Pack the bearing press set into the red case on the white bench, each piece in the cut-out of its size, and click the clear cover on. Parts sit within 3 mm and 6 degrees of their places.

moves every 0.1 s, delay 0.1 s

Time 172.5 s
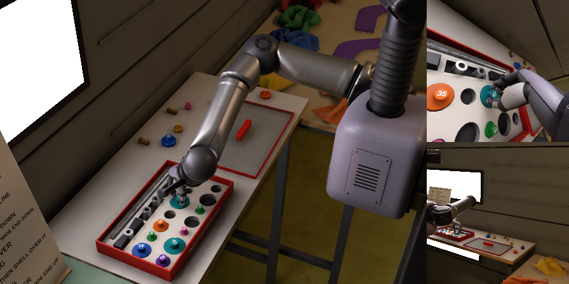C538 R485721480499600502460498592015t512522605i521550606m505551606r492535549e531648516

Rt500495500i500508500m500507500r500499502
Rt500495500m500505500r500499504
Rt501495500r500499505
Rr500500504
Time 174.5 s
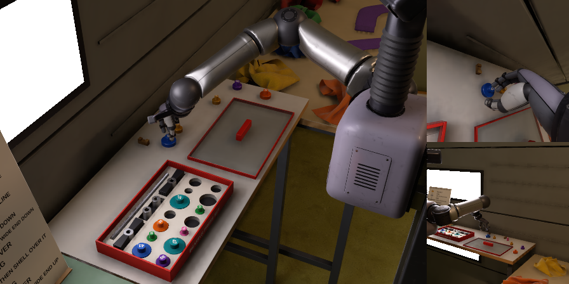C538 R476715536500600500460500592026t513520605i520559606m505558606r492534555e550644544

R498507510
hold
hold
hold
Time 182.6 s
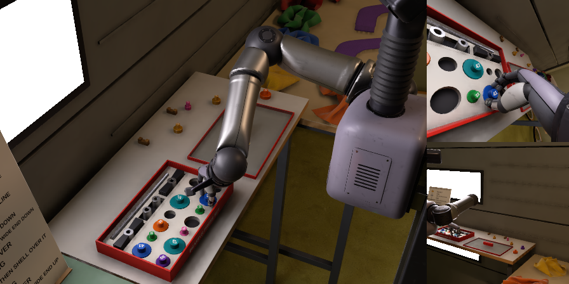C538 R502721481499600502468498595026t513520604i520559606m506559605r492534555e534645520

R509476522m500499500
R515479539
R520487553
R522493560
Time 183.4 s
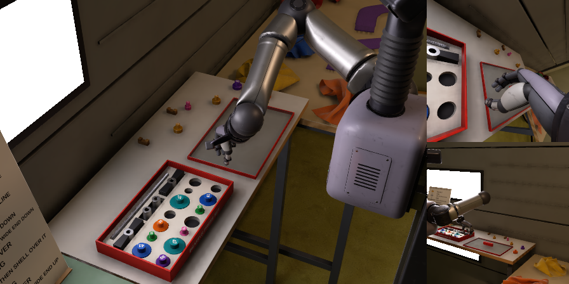C538 R512713511499600501468499595025t513520604i520558606m506558605r492534555e553637544

R524500561e564504535
R523499561e567507530
R523499560e568512525
R523499560
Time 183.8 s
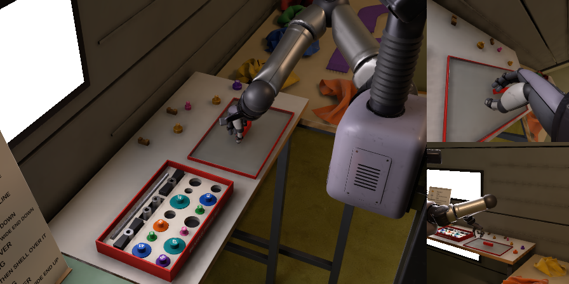C538 R520713532499600500468500595025t513520604i520558606m506558605r492534555e575638557

R523500560
R523500561
R522500561
R522500561
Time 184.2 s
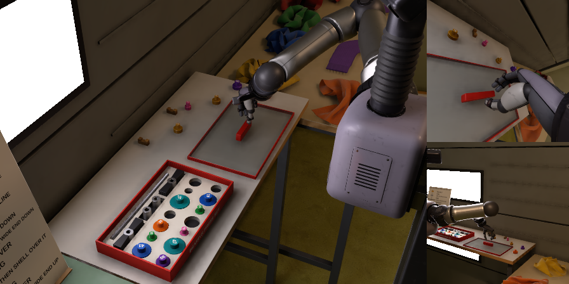C538 R528713554499600500468500595025t513520604i520558606m506558605r492534555e598645562

R523499561
R523499561500500499500
R523500561
R522501560
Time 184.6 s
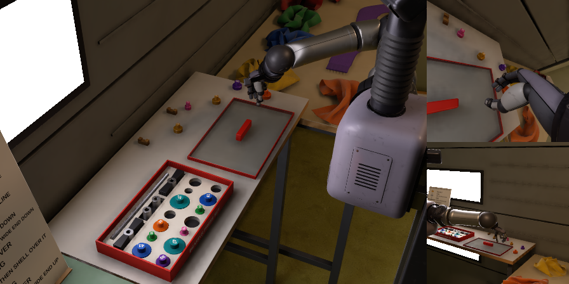C538 R536713575500600500468500595025t513520604i520558606m506558605r492534555e617656561

R521503557
R519506552
R515510539
R509512526
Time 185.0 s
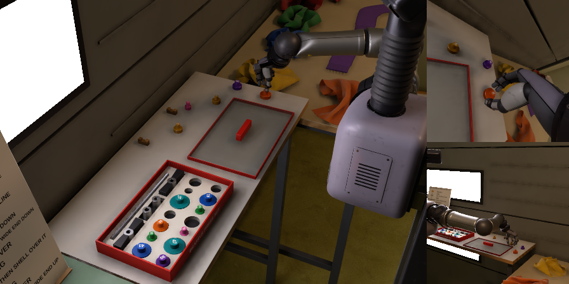C538 R543715594500600499468501595025t513520604i520558606m506558605r492534555e625663558

R505510513
hold
hold
hold
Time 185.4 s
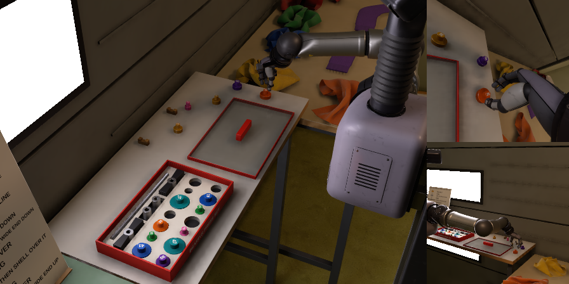C538 R545718599500600500468500595025t513520604i520558606m506558605r492534555e626664557

hold
R498506499
R498512500
R498515500
R499513500
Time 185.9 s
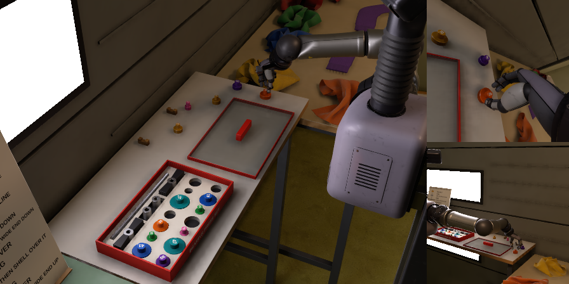C538 R545721599500600500468500595025t513520604i520558606m506558605r492534555e625664558

hold
hold
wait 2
Rt500505500i500494500m500495500
hold
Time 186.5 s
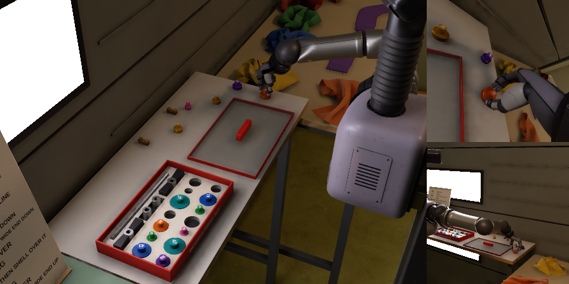C538 R545723600500600500468500595025t513520604i520558606m506558605r492534555e624663558

Ri500493500m500494500
Rt500504500i500493500m500494500
Rt499504500i500493500m500494500
Rt499504500i500493499m500494500
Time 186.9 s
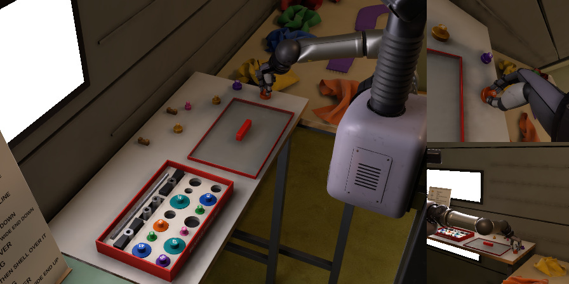C538 R545723600500600500468500595013t513525604i520551606m506551606r492534555e624663558

Rt500501499i500497499m500499499
Rt501506498i499497498m499498498r500500499
Rt501509498m499497498r500500497
Rt501509498i499497499
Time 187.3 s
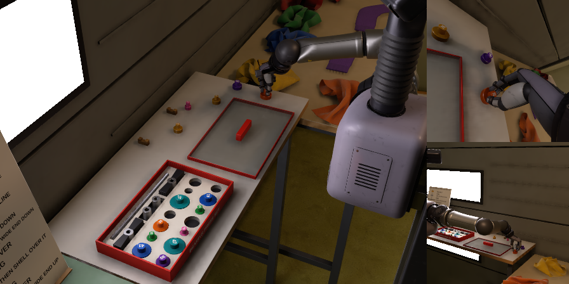C538 R545723600500600500468500595009t513526604i520547606m505549605r492534555e624663558

R499493499t501507498m500497499
R499482499i499495499r500500498
R496471491r500500498
R491464476
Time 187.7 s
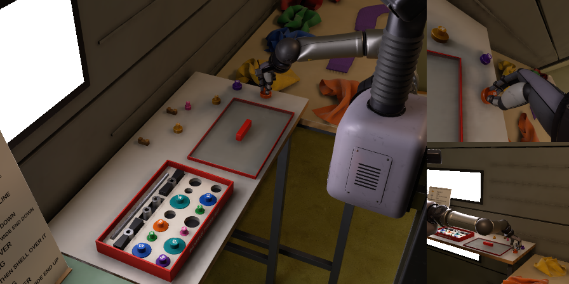C538 R544721600500600500468500595008t513527604i520548606m505549605r492534552e624663558

R485467460r500500498
R480477448
R478488441
R477496437r500501499
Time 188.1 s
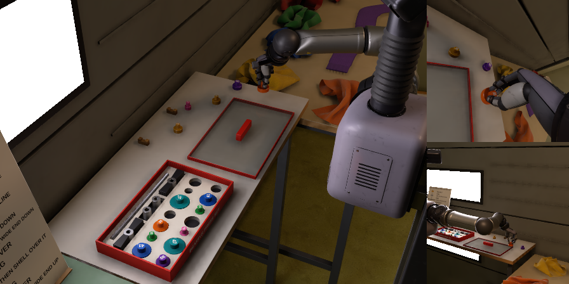C538 R540711589500600500468500595008t513527604i520547606m505549605r492534550e624662558

R477499436
R476500436e458468508
R476500436
R476500436
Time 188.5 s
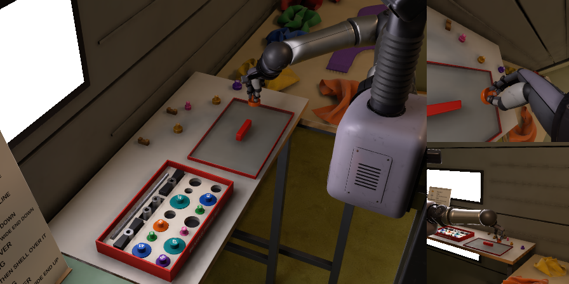C538 R532710568500600501468499595008t513527604i520547606m505549605r492535549e613652561

R476499436
R477499436
R477499436
R477500436e433483481
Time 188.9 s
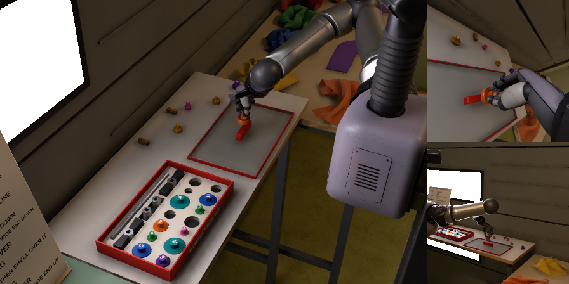C538 R524710546500600501468499595008t513527604i520547606m505549605r492535549e592640561

R476500436e433488476
R476500436e435492471
R476499436e438495466
R476499435
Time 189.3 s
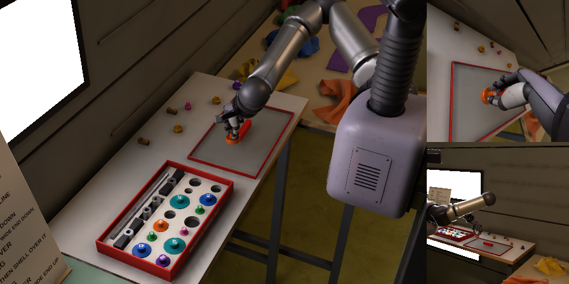C538 R516710525500600501468500595008t513527604i520547606m505549605r492535549e569635553

R477499435
R477499435
R477499436
R477499436
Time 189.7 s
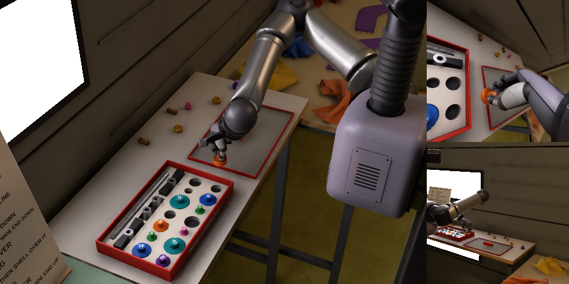C538 R507710503500600500468500595008t513527604i520547606m505549605r492535549e549634539

R477500436
R477500436e468513447
R478504439
R479509443
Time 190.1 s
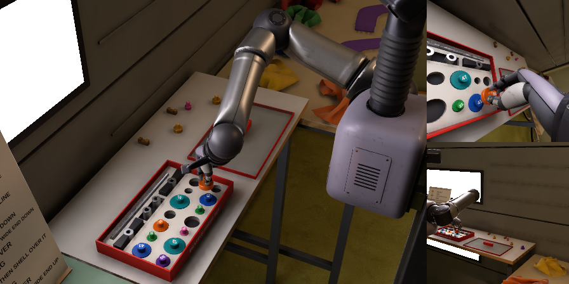C538 R499710481500600500468500595008t513527604i520547606m505549605r492535549e536637521

R484514455
R490517470
R495516484
hold
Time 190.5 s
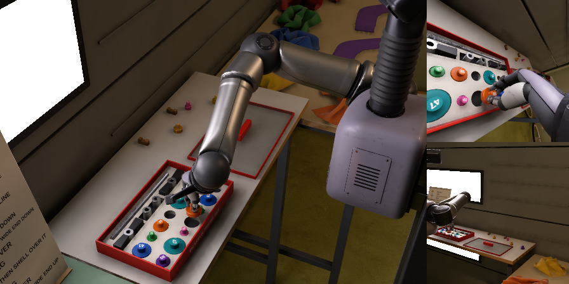C538 R493714465501600500468500595008t513527604i520547606m505549605r492535549e530643506

hold
hold
hold
hold
hold
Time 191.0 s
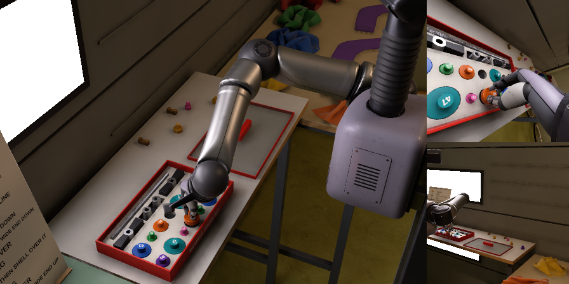C538 R492717463500600500468500595008t513527604i520547606m505549605r492535549e529644504

hold
R500499501
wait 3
R501500500
R501502500501500501500
R501504500502500501500
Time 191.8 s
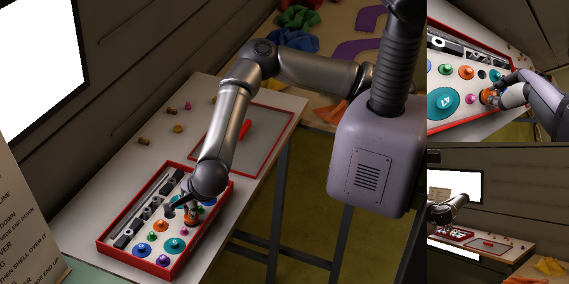C538 R492717464500600500468500595008t513527604i520547606m505549605r492535549e529644504

R501505500
R501506500
R501507500
R501507500
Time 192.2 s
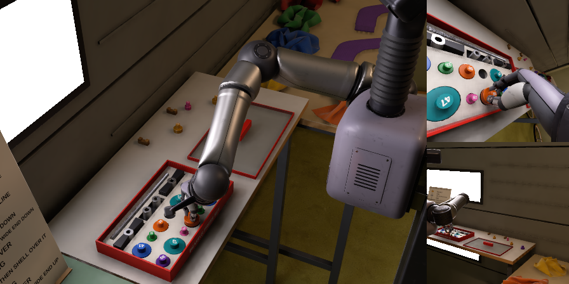C538 R493719464499600502468498595008t513527604i520547606m505549605r492535549e529645503

R500507500
R500506500
R500504500
hold
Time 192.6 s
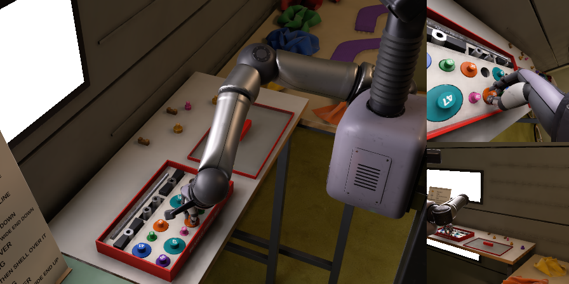C538 R492721464499600502468498595008t513527604i520547606m505548605r492535549e528646503

hold
hold
hold
Rt500505499i500497499m500498499r500501499
Rt500502500i500499500m500499500r500500499
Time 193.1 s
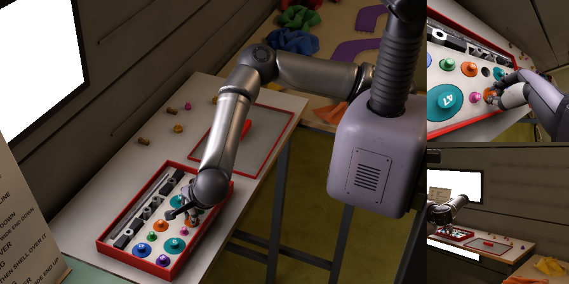C538 R493721464499600502468498595008t513526604i520547606m505548605r492535548e528647503

Rt500499500i500501500m500501500r500499500
Rt500498500i500502500m500502500r500499501
Rt500497500i500504500m500504500r500500501
Rt500496500i499505500m500505500
R501500499t500495500i500509500m500507500r500500503
Rt500498500r500499504
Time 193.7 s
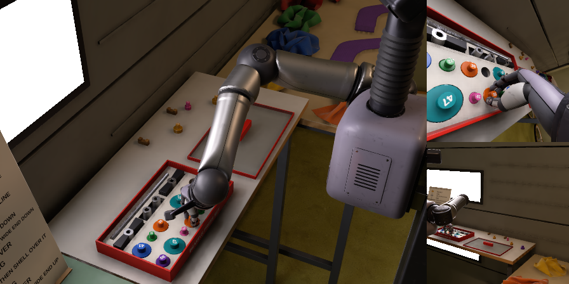C538 R492722464499600502468498595016t512523605i520551606m505552605r492535549e528647503

Rr500499505
hold
R500498500r500500502
R501489502
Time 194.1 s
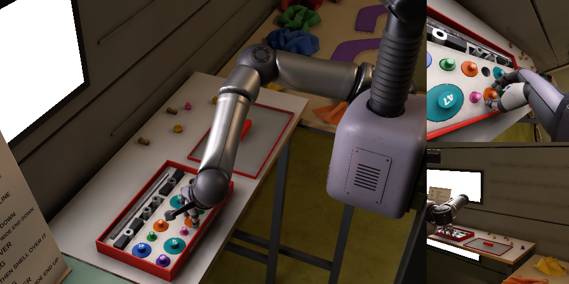C538 R493722464499600502468498595024t512521605i520558606m505557605r492534554e528647503

R502479508r500500501
R506476525
R510480543
R512488557500499500500
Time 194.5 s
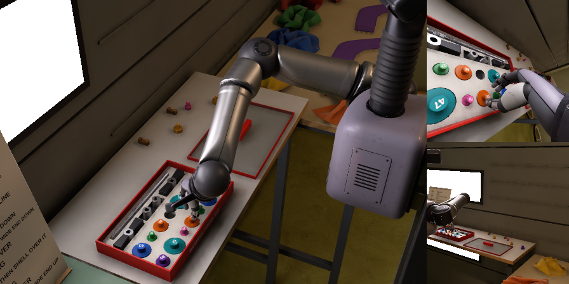C538 R493717467499600502468498595024t512521605i520558606m505557605r492534555e530643506

R514494564
R514497565
R515499565500499500500e533493554
R515499565
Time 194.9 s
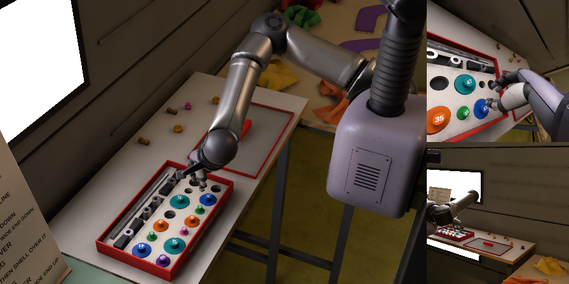C538 R497714488499600501467498594024t512521605i520558606m505557605r492534556e538637524

R514500565500499500500
R514499565500499499500
R514499565
R515499564500499499500
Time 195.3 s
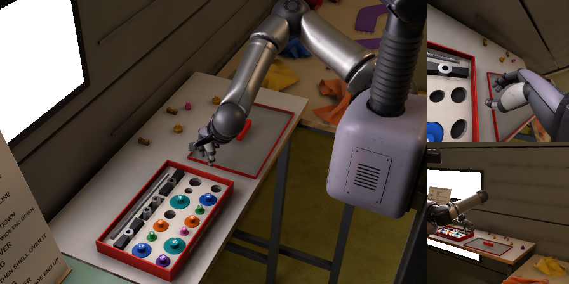C538 R502713510499600501466499594024t512521605i520558606m505557605r492534556e551635541

R514500564500499500500e551504534
R514500564e552507531
R514500565500499500500e553509527
R514499565e551509522
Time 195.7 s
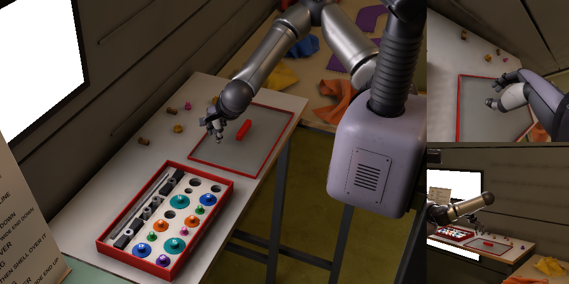C538 R507714533500600500465500594024t512521605i520558606m505557605r492534556e568636553

R514499565500499500500e548511517
R514499564e547512514
R514499564501499500500e541513510
R514499564501499500500e539514508
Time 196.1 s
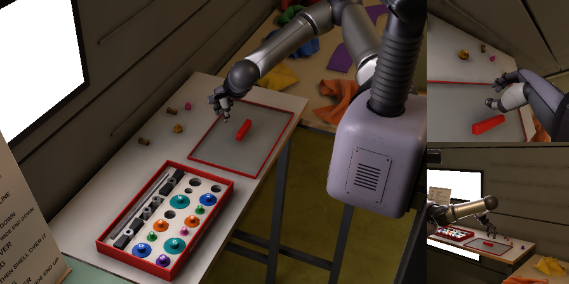C538 R512714555500600500463500593024t512521605i520558606m505557605r492534556e585639560

R513499565
R514500565500499500500
R514499565
R514499565500499500500
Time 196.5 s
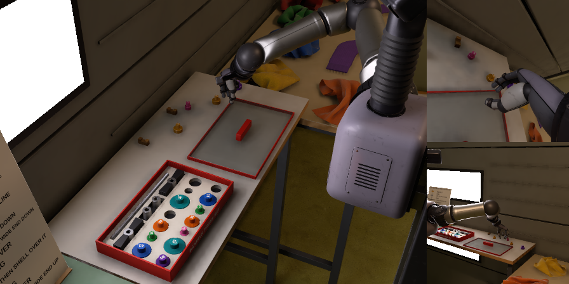C538 R516714578500600500462500593024t512521605i520558606m505557605r492534556e597644562

R514500564
R513502561501499500500
R512506555501499500500
R509509541
